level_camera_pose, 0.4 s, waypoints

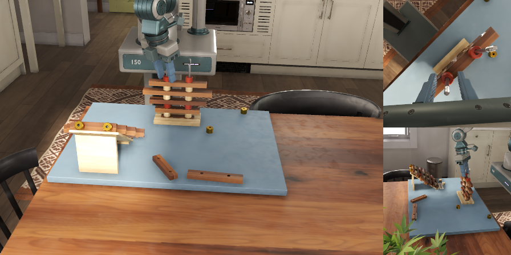R -63 473 1184, 19 96 19, 73 -1 -68, 38. Camera 1402, 1 48 88, 100 -3 0
R484618546519596519573499432038

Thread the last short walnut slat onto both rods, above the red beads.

R483615544518597519573500432038
